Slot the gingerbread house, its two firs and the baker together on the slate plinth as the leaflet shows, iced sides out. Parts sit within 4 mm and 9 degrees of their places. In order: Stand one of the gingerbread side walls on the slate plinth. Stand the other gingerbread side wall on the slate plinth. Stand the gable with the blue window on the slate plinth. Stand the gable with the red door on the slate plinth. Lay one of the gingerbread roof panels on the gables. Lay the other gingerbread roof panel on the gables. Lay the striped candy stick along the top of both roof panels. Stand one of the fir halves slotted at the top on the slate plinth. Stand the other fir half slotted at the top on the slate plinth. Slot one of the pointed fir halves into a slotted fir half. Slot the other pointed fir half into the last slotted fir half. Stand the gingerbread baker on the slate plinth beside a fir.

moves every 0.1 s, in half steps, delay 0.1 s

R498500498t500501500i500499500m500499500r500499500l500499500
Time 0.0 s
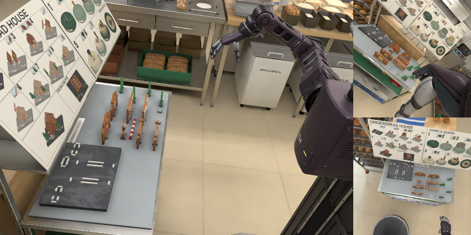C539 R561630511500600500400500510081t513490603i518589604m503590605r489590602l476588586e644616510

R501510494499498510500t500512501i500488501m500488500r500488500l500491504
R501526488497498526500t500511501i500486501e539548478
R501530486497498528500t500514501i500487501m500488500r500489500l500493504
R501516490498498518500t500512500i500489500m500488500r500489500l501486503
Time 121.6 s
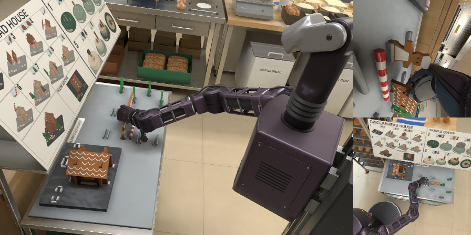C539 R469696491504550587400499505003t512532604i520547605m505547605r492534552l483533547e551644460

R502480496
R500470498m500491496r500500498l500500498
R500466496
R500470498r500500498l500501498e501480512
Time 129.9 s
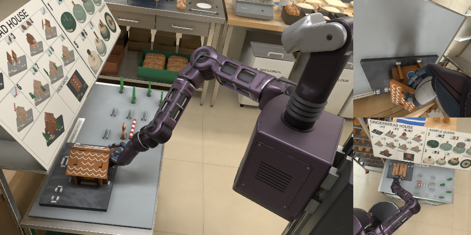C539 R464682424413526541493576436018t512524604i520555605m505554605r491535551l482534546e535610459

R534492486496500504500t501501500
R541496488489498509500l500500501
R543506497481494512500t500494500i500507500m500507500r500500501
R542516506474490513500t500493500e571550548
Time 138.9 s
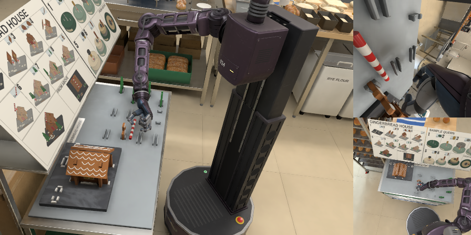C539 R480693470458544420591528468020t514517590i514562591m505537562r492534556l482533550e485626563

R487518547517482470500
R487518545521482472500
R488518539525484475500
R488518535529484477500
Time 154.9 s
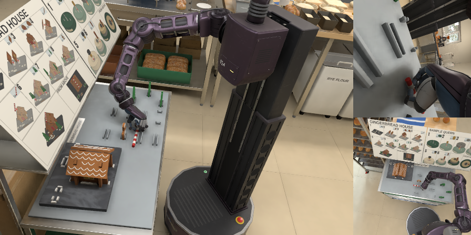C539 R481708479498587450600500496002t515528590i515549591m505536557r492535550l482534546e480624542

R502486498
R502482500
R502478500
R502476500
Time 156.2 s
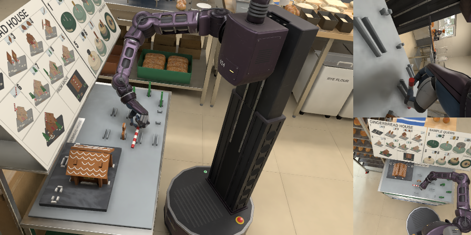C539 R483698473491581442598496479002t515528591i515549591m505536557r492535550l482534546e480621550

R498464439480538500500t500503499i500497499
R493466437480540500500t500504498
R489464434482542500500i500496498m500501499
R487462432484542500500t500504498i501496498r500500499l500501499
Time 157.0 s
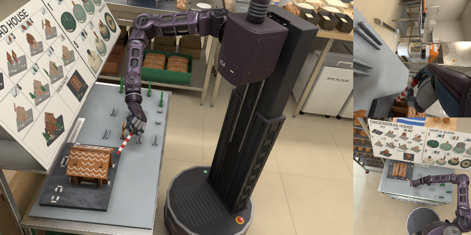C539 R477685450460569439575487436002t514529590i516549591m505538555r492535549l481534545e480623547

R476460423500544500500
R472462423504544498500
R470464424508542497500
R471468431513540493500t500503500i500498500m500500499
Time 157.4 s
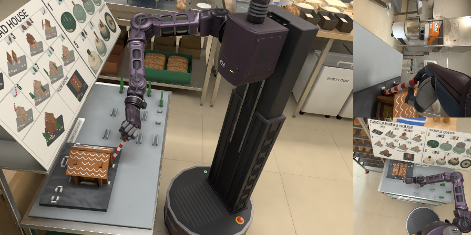C539 R470677434443569456551487415000t515532589i516546590m505538555r492535548l482534544e479614528

R471472436515540490500
R468476444515540488500t500502502i500498502m500499508r500499507l500498506
R467480450516538484500t500502501i500497501e529460421
R466486460516536482500t500503501r500499506l500499505e529474433
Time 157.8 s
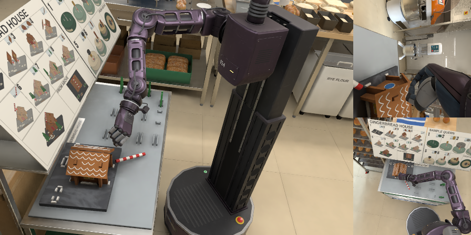C539 R464673424440576475529492405000t515533589i516545591m505537555r492535549l482534545e482605513

R475492473512526483500t500501499i500499499e521492452
Rt500503499i500497499m500500499r500500499l500501499e513492475
Rm500500497r500500498l500500498
Rr500500497
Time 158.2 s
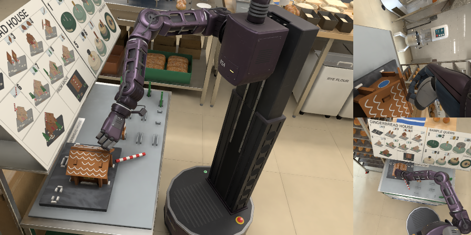C539 R459671419445583492511498401000t514534590i516544592m505536562r492534555l482533549e486601503

Ri501497498m500500497l500500498
R513504507500494500500t501501499i501499499m500500499
R534512524502480498500t500495501i499506500m500500501r500500501l501500500e482514536
R552526542504468498500t500487501i498515500m500500503r500500502l501500501e473528560
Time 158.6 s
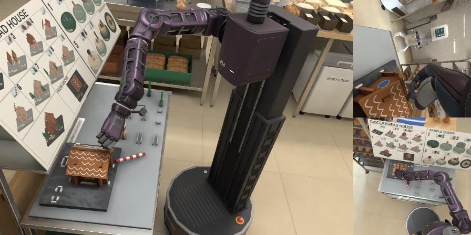C539 R461672420445583491514498401000t514534591i516543592m505536559r492534552l482533547e485602506

R557544554504464500500t499484501i497517500m500500504r500500503l500500502e473540565
R554562558502464502500t499487501m500500502r500500502l500500502e479554562
R552576558500466504500m500500501e485566563
R552582556497470506500t500497499l500500501
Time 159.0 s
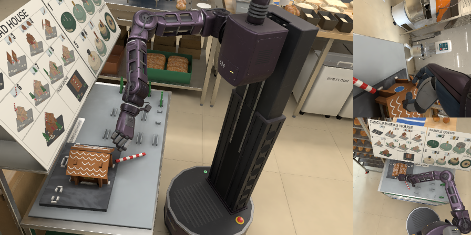C539 R471681429448583480536500407017t513519592i514560592m505536562r492534555l482533549e480612518

R554586556497474508500
R551578552495478510500
R540556539495484508500
R528536523495490506500
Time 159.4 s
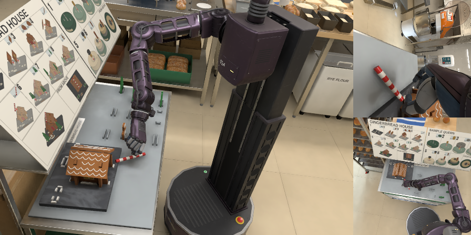C539 R479695438448580470550500413019t514517591i514561592m505536562r492534555l482533550e481624527

R515518510
R508508503
hold
hold
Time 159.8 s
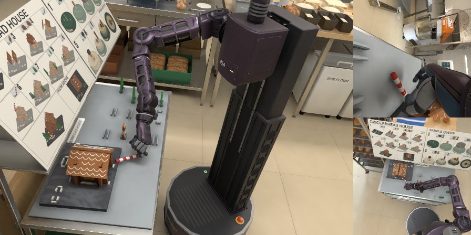C539 R483700442448578466554500416019t514517591i514561592m505536562r492534555l482533550e482630531

hold
R496506498t500501499i500498499
R490516495502500500500t500504499i500496499m500500499r500500499l500500499
R485526492t500501500i500499500m499500500r500500501l501500500
R481530488t500504499i500497499m500500499r500500499l501500499
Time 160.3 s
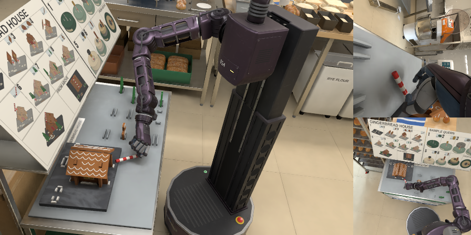C539 R481702441447578467554500416016t514519590i514559591m505536562r492534555l482533549e482631530

R485526488t500499500i500499500m500500501r500500501l500500501
R489518491t500502499i500496499m500500499r500500499l500500499
Rt500499500i500499500m500500501r500500501l500500501
Rt500503500i500497500m500500499r500500499l500500499
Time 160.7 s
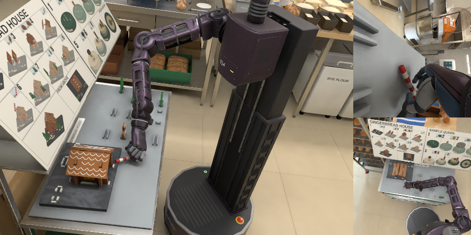C539 R478706440448579467554500416014t514520590i514557591m505536562r492534555l482533549e483633528

Rt500500501i500500501m500500501r500500501l500500501
Rt500503500i500497500m500500499r500500499l500500499
Rt501504501i501496501m500500501r500500501l500500501
Ri501495500
Rt501504500i501495500
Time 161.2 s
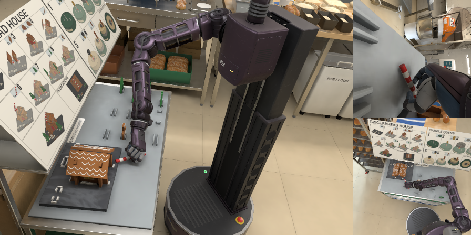C539 R478706439448578467554500416007t514524591i515552592m505536562r492534555l482533550e483633528

R502500498i500495500
Rt500503500i500495500
Rt500499500i500495500
Rt500500499i500499499r500500499
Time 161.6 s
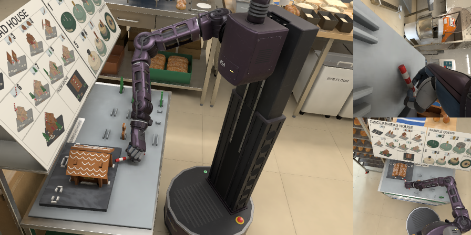C539 R478706439448578467554500416003t515526591i515548592m505536562r492534556l482533550e484634528

Rt500503498i501497497m500500498r500500498l500500498
Rm500500497r500500497l501500498
Rt501505498i501496498
Rm500500497r500500498l501500498
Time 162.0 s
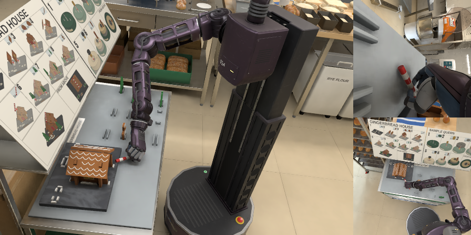C539 R478706439448578467554500416003t515526590i516547591m505536560r492534553l482533548e484634528

Ri500496499m500500497r500500498
Rt500504499r500500498l500500498
Rm500500497r500500498l500500498
hold
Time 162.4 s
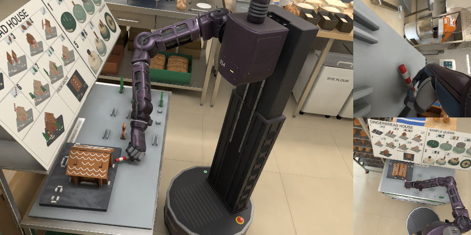C539 R478706439448578467554500416002t515527590i515547592m505536557r492533551l482533546e484634528

R502494500r500501498l500501498
R502490500
R502484498m500501499
R502482498
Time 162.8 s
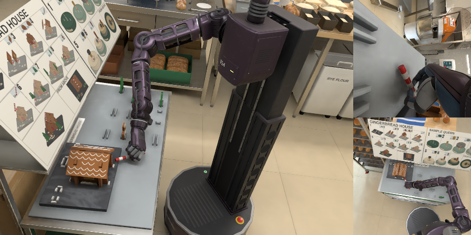C539 R478705439448578467554500416002t515527590i515547592m505536555r492534549l482534544e483633528

R502476498r499501499l500501499
R502476498
R504482498
hold
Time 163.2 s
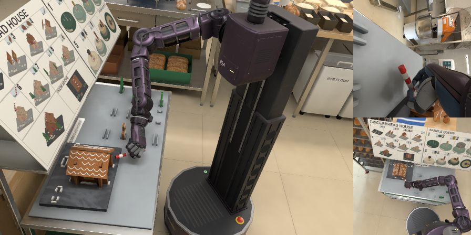C539 R478701439448578467554500416003t515527590i515547592m505537554r491535548l482535543e482629528

hold
hold
R522462484504512498500
R535426470508522497500
R526396461511528495500e489416455
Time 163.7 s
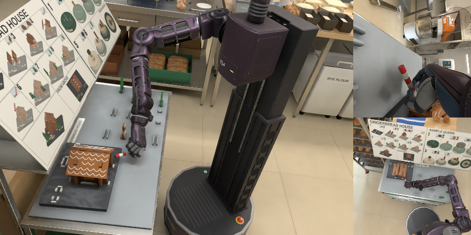C539 R480697438447579470550501413003t515527590i515547592m505537554r491535548l482535543e481625525

R498396464509528495500e493410453
R460406458505532494500
R435424451501534494500
R414444442499536494500
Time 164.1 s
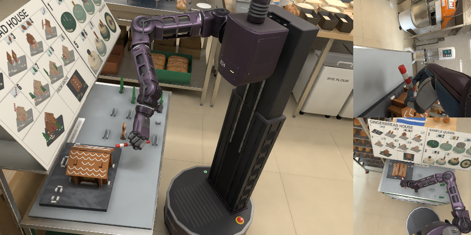C539 R479680432445582483535504406003t515527590i515547592m505537554r491535548l482535543e480613519

R406460442499534494500
R397476445497536494500
R398488453497534494500
R415500469497528494500e526516442
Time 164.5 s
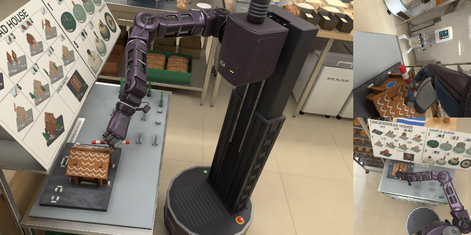C539 R461672422447585495512502401003t515527590i515547592m505537554r491535548l482535543e484607508

R440508481498520496500
R469510493
R488508499
hold
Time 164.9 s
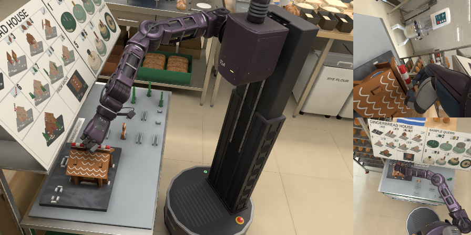C539 R448673417450587502497501400003t515527590i515547592m505537554r491535548l482535543e488611499

hold
hold
R502506500500500502500
R502510500
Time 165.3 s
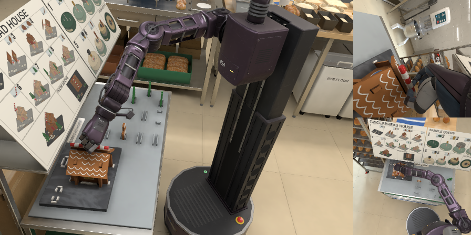C539 R448673417450587502497501400003t515527590i515547592m505537554r491535548l482535543e488611499

R502514500
R502514498
R502512498
R502508498
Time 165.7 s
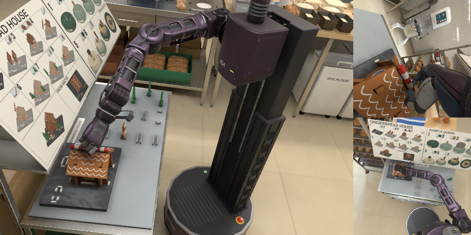C539 R447676417449586502497500400003t515527590i515547592m505537554r491535548l482535543e488613499

hold
hold
R502504502t501502499i501497498
R502504502500500500500t500501500i500499500
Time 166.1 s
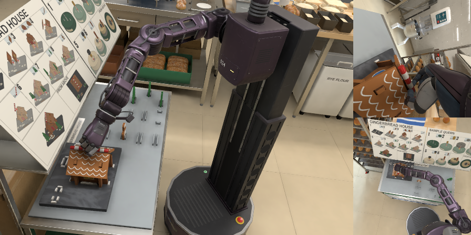C539 R447676417449586502497500400003t514527590i515547591m505537554r491535548l482535543e489613498

Rt500499500i500501500
Rt500496500i500503500
Rt500494501i499505500
Rt500491503i499509500m500499504r500499503l500500502
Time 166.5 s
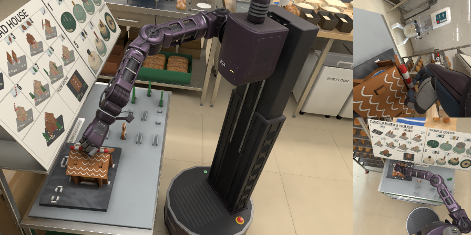C539 R447677417449586502497500400007t514525589i515551591m505537554r491535548l482535543e489613499

Rt500493502i499507500m500500505r500499504l500499503
Rt501500500m500499506r500499503
R506496499i500501500m500500504l501498503
R512484499m500500503r500500502l501499503
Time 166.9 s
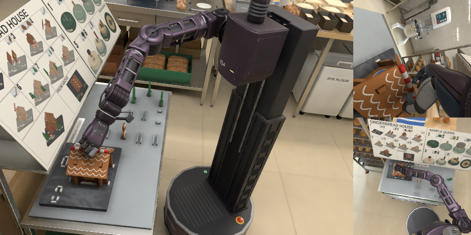C539 R447677418449586502497500400014t514521591i514557592m505536560r491534552l482534547e489614499

R520466500t500498500i500502500l500499503
R525444509498506500500t499498500
R528432523498512502500r500500502
R520448558500518502500e474444556
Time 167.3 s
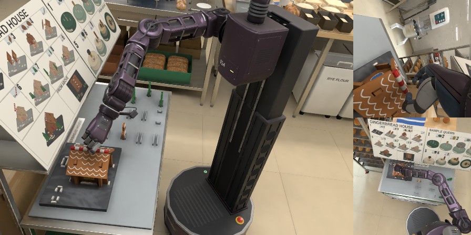C539 R451670418449586502495499400016t514520590i514559592m505537562r491534554l482533549e487609501

R508474591502522502500
R498502614504526500500
R493516618504526500500
R491526618504524502500
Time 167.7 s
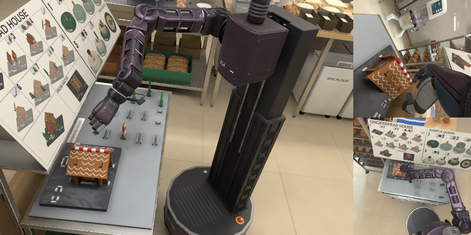C539 R452666439449585511478500402016t514519590i514559592m505537562r491534555l482533550e480602518

R490528616504522502500e483510583
R488530615504524502500e489506583
R484530615504524502500
R482534613504524502500
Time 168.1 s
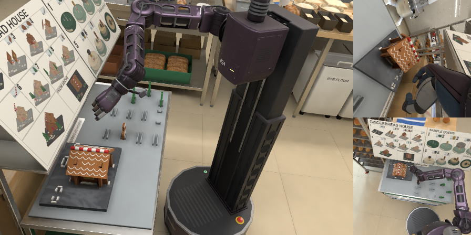C539 R449672461450584520464501407016t514519590i514559592m505537562r491534555l482533550e478604535

R478530612504524502500
R478534612504524502500e504514575
R476534610504522502500
R474534610504522504500
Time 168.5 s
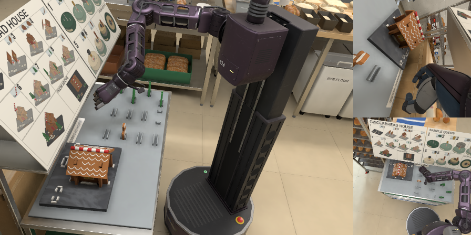C539 R444678483452583529450502413016t514519590i514559592m505537562r491534555l482533550e479607550

R477530602502522504500
R487520569
R495508530
R500500504502502500500
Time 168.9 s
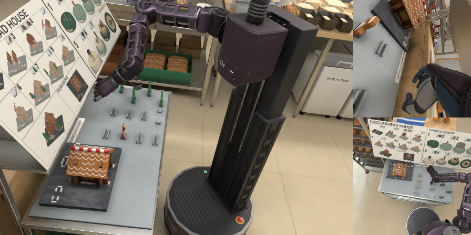C539 R441682498454582534442501419016t514519590i514559592m505537562r491534555l482533550e481610559

hold
R502498496
hold
Rt500499501i499501502
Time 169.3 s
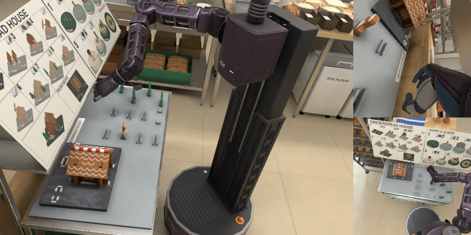C539 R441682498454582535441502419016t514519590i514559592m505537562r491534555l482533550e481610559

Rt500495507i498507508
Rt500485513i498518513
Rt500476512i499524510
Rt501475506i501520504
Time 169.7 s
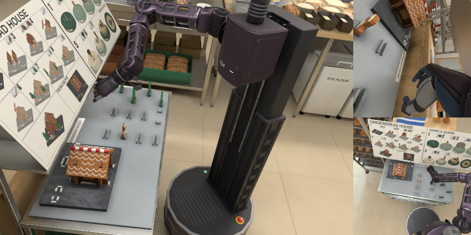C539 R441682498454582535441502419038t514506603i512577604m505537562r491534555l482533550e481610559

Rt499484501i501511500
Rt499493499i501505499
hold
hold
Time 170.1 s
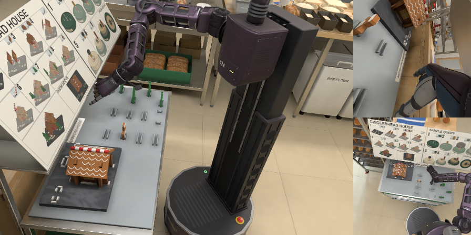C539 R441682498454582535441502419059t513490603i513587604m505537562r491534555l482533550e481610559

B500502498
B500508492
B500517484
B500527474
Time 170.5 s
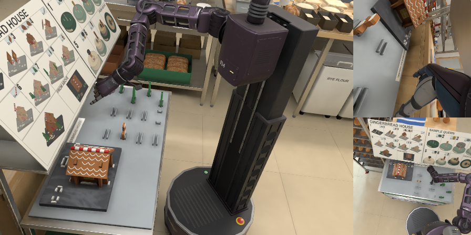C539 R442683499455582536439502421059t513490603i513586605m505537562r491534555l482533550e483610558

B500536466
B500544457
B500550451
B501558444
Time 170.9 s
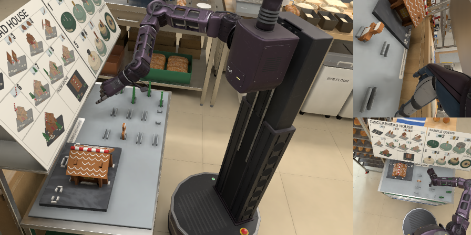C539 R449682500460582541430502428059t513490603i513586605m505537562r491534555l482533550e497610554

B502563440
B502568434
B502570432
B502572429
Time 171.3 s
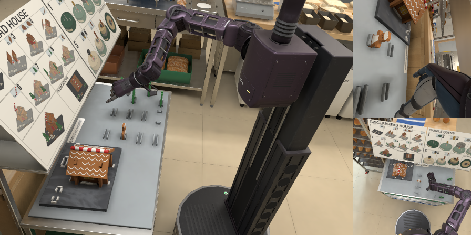C539 R459682500467582547420502440059t513490603i513586605m505537562r491534555l482533550e513610548

B503573429
B503573429
B502570432
B502567434
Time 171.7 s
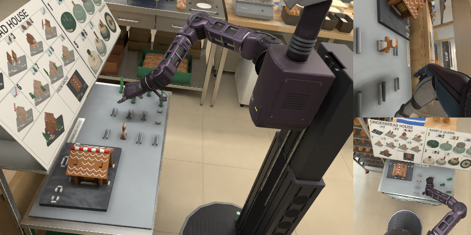C539 R474682499478582553408502460059t513490603i513586605m505537562r491534555l482533550e539610532

B502563439
R500500500 B501557445
B501552449
B500544457
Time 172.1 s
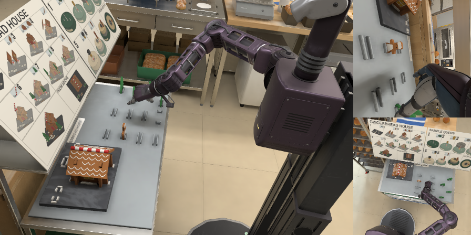C539 R484682496487582556403502476059t513490603i513586605m505537562r491534555l482533550e554610518

B500537465
B500527474
B500518482
B500509491
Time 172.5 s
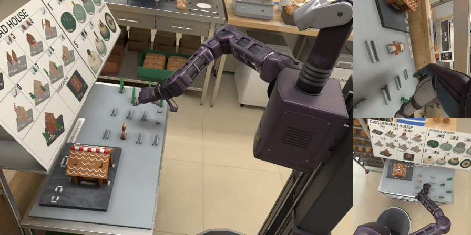C539 R488682494492582557401502484059t513490603i513586605m505537562r491534555l482533550e560610509

hold
hold
hold
hold
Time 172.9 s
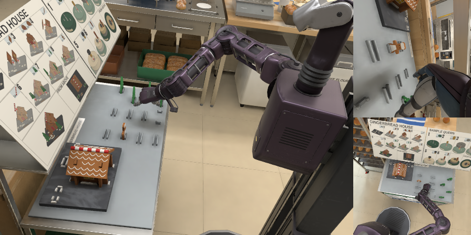C539 R488683494493582557401502484059t513490603i513586605m505537562r491534555l482533550e560610509

hold
hold
hold
R517512530502506500500t500502500i500498500
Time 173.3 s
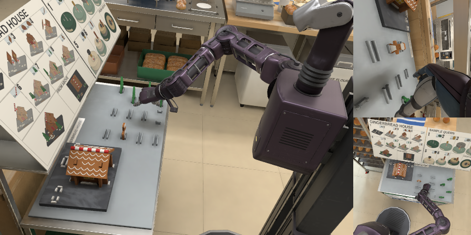C539 R488682494492582557401502484059t513490603i513586605m505537562r491534555l482533550e560610509

R534524562502514500500t500511501i500488500
R545532583502518502500t500514501
R545532585504518502500t500514500i500492499e544514519
R545534585504518502500t499512500i499491499e542512517
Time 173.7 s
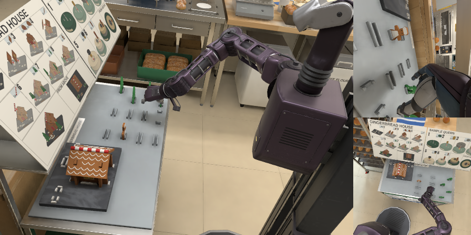C539 R495687506497581558400501493042t513501605i513574605m505537562r491534555l482533550e566612512

R542532579504516502500t499513500i499487500e539510514
R535526564502514502500t500513500i500487500
R525516545502510500500t501505500i501497500l501500500
R514508524t500501500i500497500
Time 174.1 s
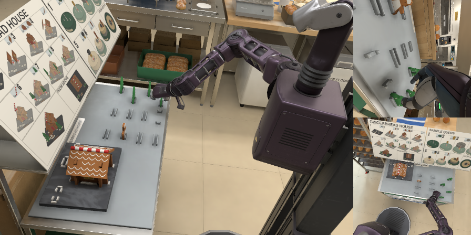C539 R503693521502580560400500504020t513516604i513562605m505537562r491534555l482533550e574615514

R505504509502502500500t500502500i500498500
R502500500
Rt500504499i500496499
Rt500502500i500499500
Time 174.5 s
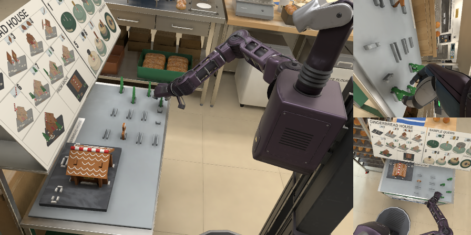C539 R503694522503580560400500505018t513518604i513560605m505537562r491534555l482533550e574615515

Rt500504500i500496500
Rt501506499i501494499m500500497r500500498l500500498
R500504502t500504500i500496500m500500501r500500501l500500501
R501512508t500499500i500501500m500500501r500500501l500500501
R500520514t500502500i500498500m500500501r500500501l500500501
